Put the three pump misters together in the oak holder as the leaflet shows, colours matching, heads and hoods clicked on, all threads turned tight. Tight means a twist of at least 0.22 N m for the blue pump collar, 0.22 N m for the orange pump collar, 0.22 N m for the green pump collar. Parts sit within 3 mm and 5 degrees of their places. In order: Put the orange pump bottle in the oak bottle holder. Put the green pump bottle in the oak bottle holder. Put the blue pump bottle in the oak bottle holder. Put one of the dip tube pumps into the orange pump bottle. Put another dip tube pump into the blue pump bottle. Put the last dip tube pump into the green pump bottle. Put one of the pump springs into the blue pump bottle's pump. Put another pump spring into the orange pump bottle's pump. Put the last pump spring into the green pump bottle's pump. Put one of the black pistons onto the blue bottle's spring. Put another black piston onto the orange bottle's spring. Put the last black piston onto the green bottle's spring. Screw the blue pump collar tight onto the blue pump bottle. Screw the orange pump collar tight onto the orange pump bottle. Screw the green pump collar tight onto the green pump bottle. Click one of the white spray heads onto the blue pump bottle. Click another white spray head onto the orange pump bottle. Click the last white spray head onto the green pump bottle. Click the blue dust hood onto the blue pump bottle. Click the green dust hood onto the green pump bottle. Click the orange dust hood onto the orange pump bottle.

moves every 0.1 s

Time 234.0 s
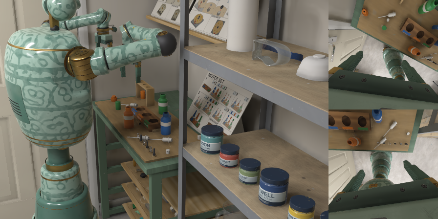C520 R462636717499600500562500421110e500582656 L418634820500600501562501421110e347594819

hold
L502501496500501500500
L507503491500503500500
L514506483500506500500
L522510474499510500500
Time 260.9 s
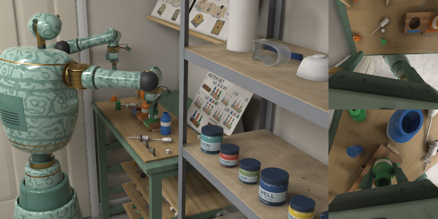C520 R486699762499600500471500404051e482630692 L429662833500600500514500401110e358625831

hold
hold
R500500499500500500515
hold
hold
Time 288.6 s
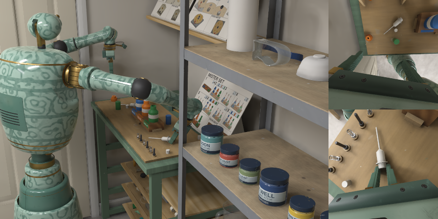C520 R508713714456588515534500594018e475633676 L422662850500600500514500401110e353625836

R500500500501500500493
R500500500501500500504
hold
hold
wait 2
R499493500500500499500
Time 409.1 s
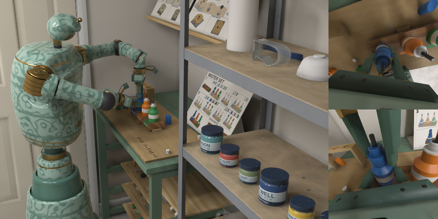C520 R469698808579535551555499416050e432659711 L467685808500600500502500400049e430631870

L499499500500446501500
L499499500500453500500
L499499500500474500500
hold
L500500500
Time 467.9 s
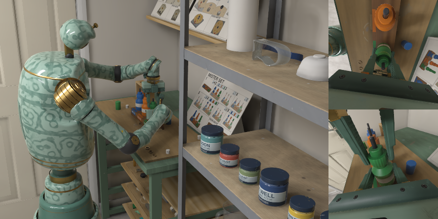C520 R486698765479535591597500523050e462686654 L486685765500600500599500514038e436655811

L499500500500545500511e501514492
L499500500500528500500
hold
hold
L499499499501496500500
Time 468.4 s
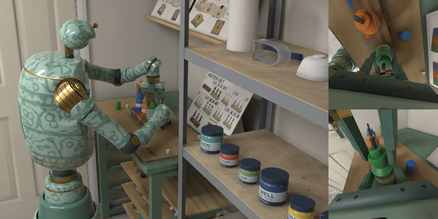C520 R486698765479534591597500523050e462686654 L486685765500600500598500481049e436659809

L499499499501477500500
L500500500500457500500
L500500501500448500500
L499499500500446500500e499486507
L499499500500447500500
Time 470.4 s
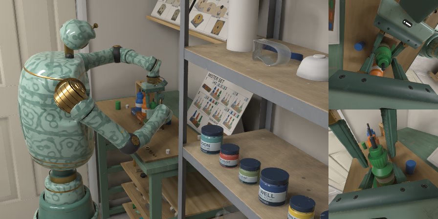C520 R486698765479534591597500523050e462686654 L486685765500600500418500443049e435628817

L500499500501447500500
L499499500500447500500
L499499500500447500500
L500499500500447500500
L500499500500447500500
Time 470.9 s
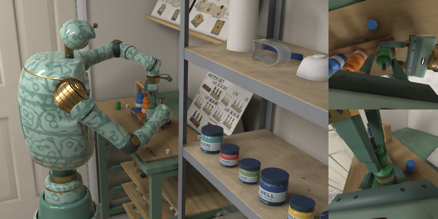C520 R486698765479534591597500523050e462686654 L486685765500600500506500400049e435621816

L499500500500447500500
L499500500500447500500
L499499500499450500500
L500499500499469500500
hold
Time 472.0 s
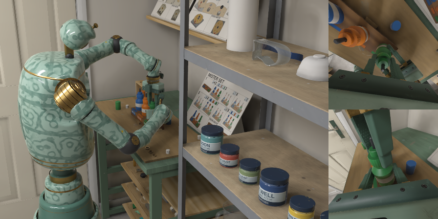C520 R486698765479535591597500523050e462686654 L486685765500600500575499434037e435614815

hold
L499500500501500500493
L499500500501500501504
hold
L499500501500500500500
hold
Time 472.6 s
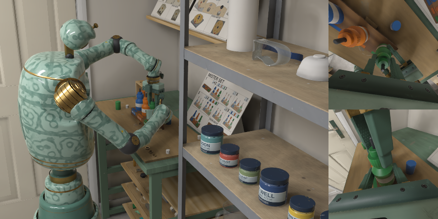C520 R486698765479535591597500523050e462686654 L486685765500600499575499434037e435615815

hold
hold
L499500500501523500500
L499500500501545500500
L498500500500552500500
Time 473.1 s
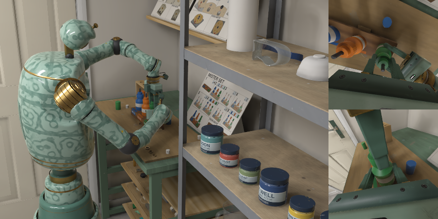C520 R486698765479534591597500523050e462686654 L486685765500600500540500408037e435617815

L499500500500553500500
L499500500501553500500
L499500500501553500500
L499500500500553500500
L499500501500553500500
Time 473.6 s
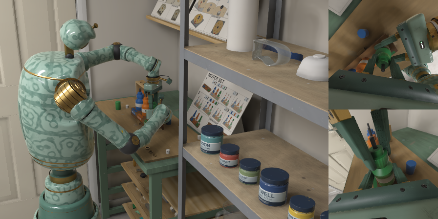C520 R486698765479535591597500523050e462686654 L486685764500600499444500417037e435624817

L499500501501553500500
L499500500501553500500
L499500500501553500500
L499500501500553500500
L499500501500553500500e500516499
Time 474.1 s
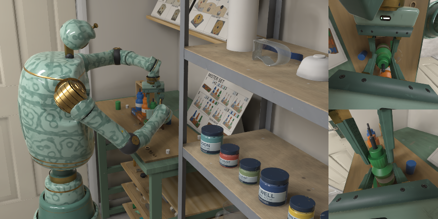C520 R486698765479535591597501523050e462686654 L486685764500600499400500504037e435631817

L499500501501553500500
L499500500501553500500
L499500500500553500500
L499500500500552500500
L499500500500552500500
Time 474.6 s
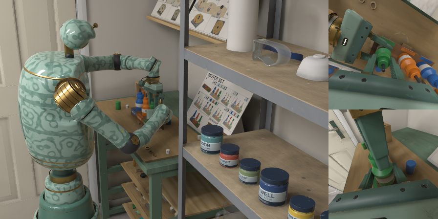C520 R486698765479534591597501523050e462686654 L486685765500600500450500587037e435639816

L499500500500553500500
L500499500500552500500e501516496
L500499500500552500500
L499500500500552500500
L499500499500552500500
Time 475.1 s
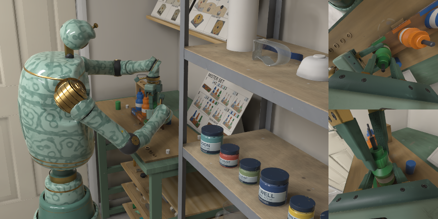C520 R486698765479534592597501523050e462686654 L486685765500600500547500588037e435647814

L499499499500553500500
L499499499500553500500e501517493
L499500499500552500500
L499500499500552500500
L499499499500549500512
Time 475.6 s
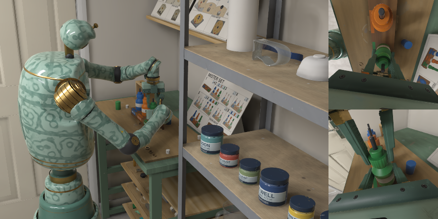C520 R486698765479534592597500523050e462686654 L486686765501600500600499508037e436656811

L499499499500530501500
L499500499500510501500
hold
L499499500500496500500
L500499500500478500500
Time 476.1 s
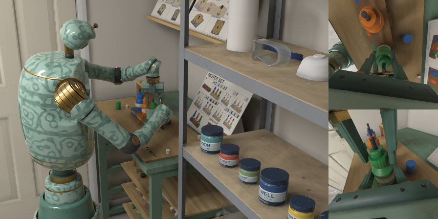C520 R486698765479534591597500523050e462686654 L485686765500600500600500497049e436657810

L500500500500460500500e500491504
L500500500500452500500
L499499500500451500500
L499499500500451500500
L500499500500451500500
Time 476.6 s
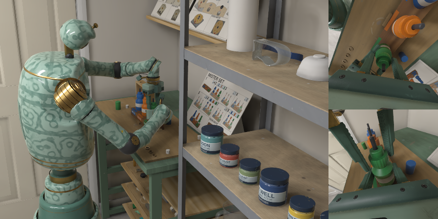C520 R486698765479534591597500523050e462686654 L486686765500600500563500578049e435650813

L500499500501451500500e500488504
L499499500500451500500
L499500499500451500500
L500500500500451500500
L500499500500451500500
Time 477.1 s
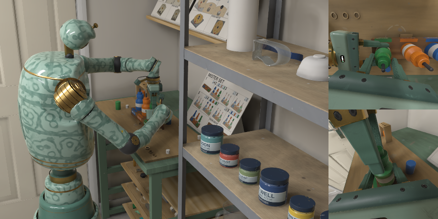C520 R486698765479534591597500523050e462686654 L486686765500600500473500596049e435643815

L499499500500451501500
L499499500500451501500
L500499500500450500500
L500499500500450500500
L499500500500451500500
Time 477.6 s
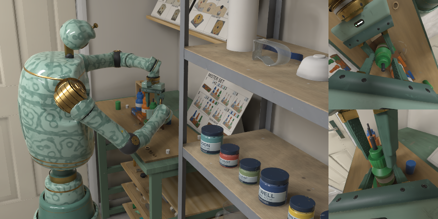C520 R486698765479534591597500523050e462686654 L486686765500600500406500534049e435635817

L499500500500451500500
L499499500500451501500
L499499500500451501500
L500499500500451500500
L500499500500451500500
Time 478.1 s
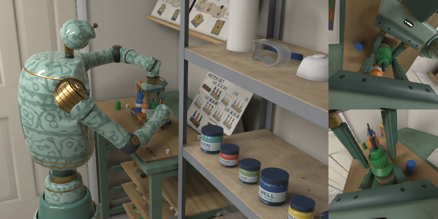C520 R486698765479534591597500523050e462686654 L486686765500600500418500443049e435628817

L499499499500454501500
L499499499500472500500
L500499500500491500500
hold
hold
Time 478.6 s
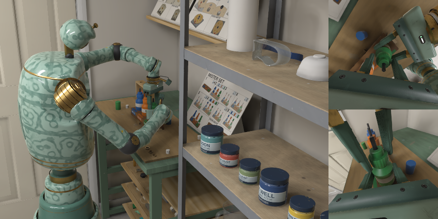C520 R486698765479534591597500523050e462686654 L486686765500600500442500419049e435625817

hold
L499500500500500500479
hold
hold
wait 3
L500499500501521499500
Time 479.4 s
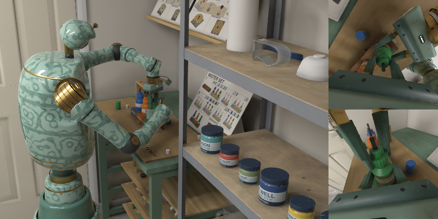C520 R486698765479534591597500523050e462686654 L485686765500600499442499419038e435625817

L500500500501542499500e501514500
L500500500501549499500
L500500500500549500500
L500499499500549500500
L499500499500549499500
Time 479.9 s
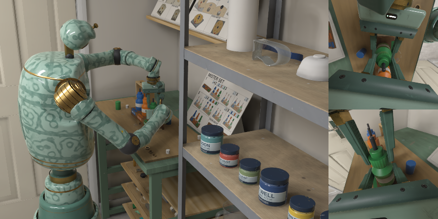C520 R486698765479534591597500523050e462686654 L486686765500600500401500484038e435632817

L499500499500549500500
L499500499500549500500
L499500499500549500500
L498500499500549500500
L498499499500549500500
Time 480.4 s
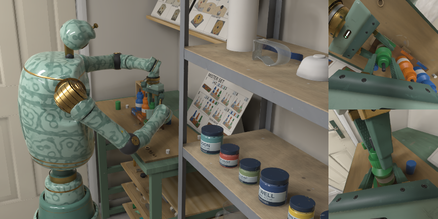C520 R486698765478534591597500523050e462686654 L486686765501600500436500577038e435639816

L499499499500549501500
L499500499500549501500
L498500499500549500500e500516496
L498500499500549500500
L498500499500547501500
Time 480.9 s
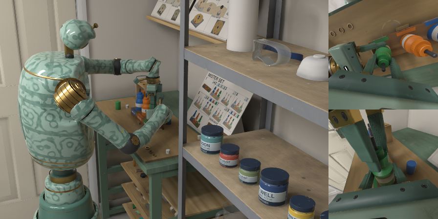C520 R486698765478534591597500523050e462686654 L486686765501600500524500597038e435646815

L498500500500541501500
L499499500500534501500
L499499500501527501500
L498499500501520501500
L498499500500514500500
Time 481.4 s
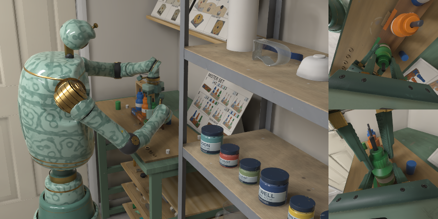C520 R486698765479534592597500523050e462686654 L486686765501600500575499566038e436651813

L498500500500511500500
hold
L499499500
hold
hold
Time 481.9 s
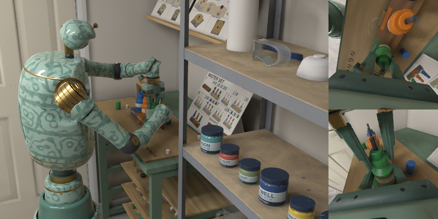C520 R486698765479534592598500522050e462686654 L486686765501600500581499559038e435652813

L498499500500507501500
L498499500501512501500e501505497
hold
L499499500500503501500
hold
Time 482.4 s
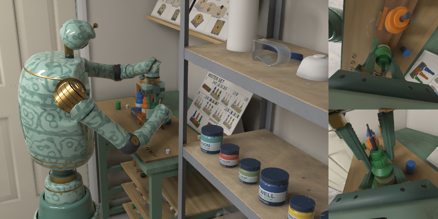C520 R486698765480534592598500521050e462686654 L486686765501600500586500551038e436653812

hold
R499499500500500500500 L499499500500500500500
hold
hold
hold
R500500499500499500524 L500500499500500500511
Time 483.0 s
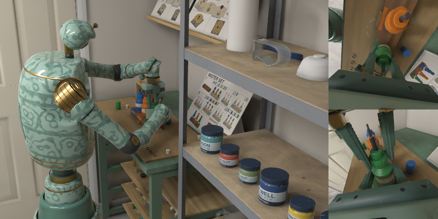C520 R486698766480535592598501521050e462686654 L486686765501600500586500551038e435653812

R500500498501499499500
R500500498501499499500
hold
hold
hold
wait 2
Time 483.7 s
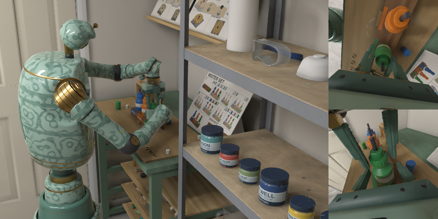C520 R486698765479534592597500522074e462686654 L486686765500600500586500551049e436653812

R501497493 L498491500501502500500
R502494485499500500500 L498481500
R501490475496500500500 L499467500500501501500
R497485470493499499500 L497457501500499501487e505457506
R488482472486499497500 L489456508500494500500e494453514
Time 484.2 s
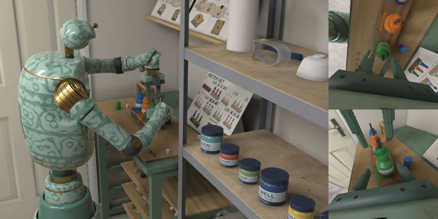C520 R487693755479539590597500523074e465684644 L485673765500600501587500549036e438641814

R478480477478500495500 L478463517500489500500e481459521
R474480480475500494500 L468486526500485500500e468477526
R474480480474499493500 L462508531500481501500
R474479479473499493500 L461520532499479501500
R475479478473500494500 L462524533499480501500
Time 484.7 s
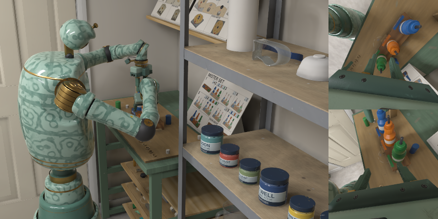C520 R474681744485576564597500523074e481662641 L468668778500600500568500573036e419631828

R475478478474500494500 L464524535500480501500
R474477477474500493500 L467524536500479500500
R475476477473500493500 L472524539500479500500
R476476478474500494500e497433530 L477524542501479500500
R479478480477500495500e491442528 L482524545501479500500
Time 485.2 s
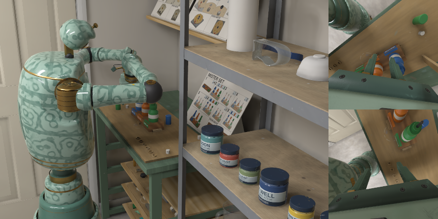C520 R460668732495597522597500522074e486626654 L452682800500600500534500594036e389634836

R483481483481500496500e488452524 L486524546500479500500
R488487488486500497500 L491523547500480500500
R492491493491500498500 L494523549501480500500
R496495496 L496523549501480500500
L497523547500481499500
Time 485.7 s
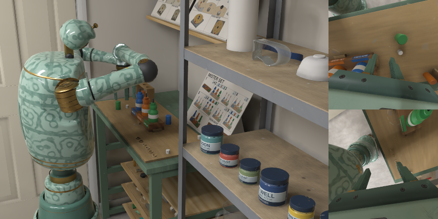C520 R454662727500600501597500522074e481610661 L446695826499600500495500600036e375631836

R500500500499500500500 L498522540501484499500
L498521531501488500500
L499517519501493500500
L500512508501497500500
L501505502
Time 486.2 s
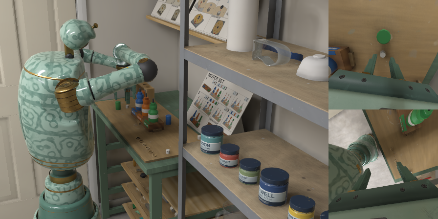C520 R454662727500600500597500522074e481609661 L445706841499600500476499597036e375632836

L500501500500500499500
hold
hold
L499502498
L499506497
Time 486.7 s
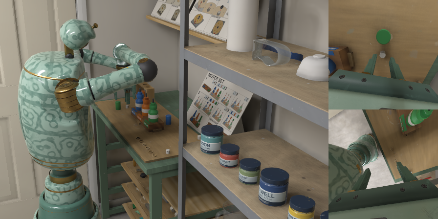C520 R454662727500600500597500522074e481609661 L445707841500600501476500597036e375632835

L499511497500499500500
L499513498
L499510499500500500500
L499506499
hold
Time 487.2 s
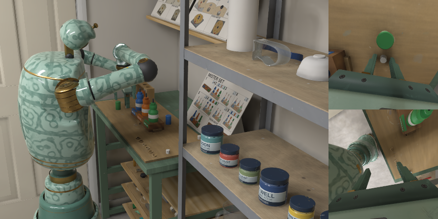C520 R454662727500600500597500522074e481609661 L445712840500600500475500597036e376634836

L500500500
L500500500500500500475
hold
L500499500
hold
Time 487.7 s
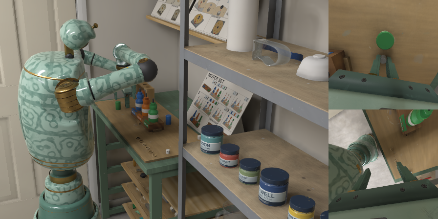C520 R454662727500600500597500522074e481609661 L445712840500600500475500597017e376634836

hold
L500499500500500500493
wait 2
L500493499
L500485497
L504475492
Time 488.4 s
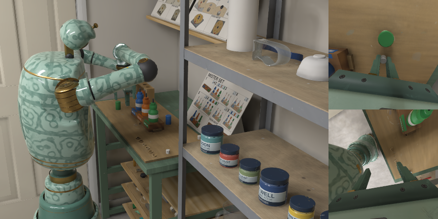C520 R454662727500600500597500522074e481609661 L445708840500600500475500597017e376633836

L509466485
L513462479
L516462475
L517461473
L517461472
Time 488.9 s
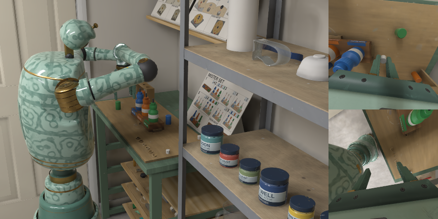C520 R454662727500600500597500522074e481609661 L453687827501600501475499597017e380633836

L518461472
L518461472
L518463472
L517467472e533492496
L516480475
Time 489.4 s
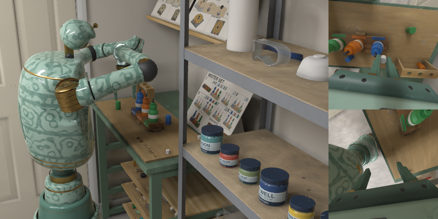C520 R454662727500600500597500522074e481609661 L463667812501600501475499597017e395632835

L513494479
L507504488
L503507496
L500505499
hold
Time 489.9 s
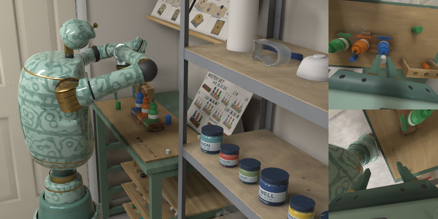C520 R454662727500600500597500523074e481609661 L466669808500600500475500597017e401632834

hold
hold
L500500500
L502501501500499501500
L502502501
L501503501
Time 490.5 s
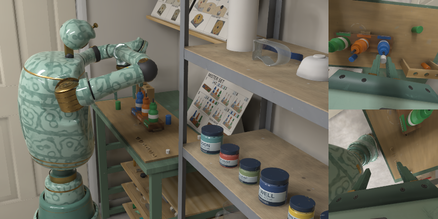C520 R454662727500600500597500522074e481609661 L467670808500600500474500597017e402632834

L499505500
L499505500
L500504500
L500504500
L499505499
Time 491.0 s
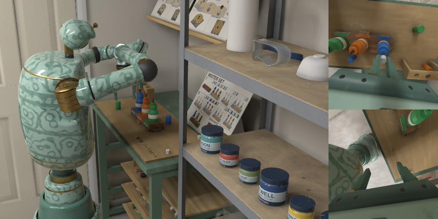C520 R454662727500600500597500522074e481609661 L467672809500600500474500597017e401633834

L499506499
L499509500
L500511500
L500512500
L500499500
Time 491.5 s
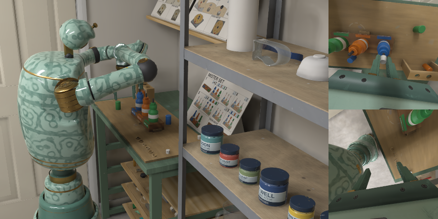C520 R454662727500600500597500522074e481609661 L467673808500600500474500597017e401634834

hold
hold
hold
hold
hold
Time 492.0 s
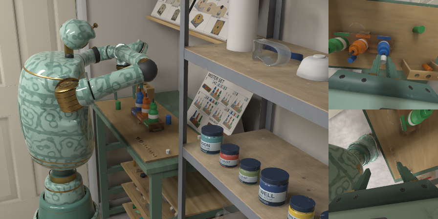C520 R454662727500600500597500522074e481609661 L467673808500600500474500597017e401634834

L499496500
L499492500
L500491500
L500493499
hold
